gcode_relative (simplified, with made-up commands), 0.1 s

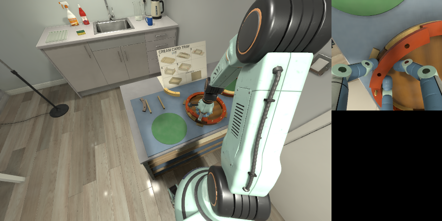R 349 -183 71, 0 1 -100, 64 -77 -1, 28, tips 0 -25 147, 17 11 146, -17 11 146. Base. Head -22 53. Camera 38 182 696, 56 -23 -80, -37 -93 0

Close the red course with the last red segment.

G91 G1 X-1.1 Y0.5 Z-5.9 A0.0 B0.0 C0.0 S13.1
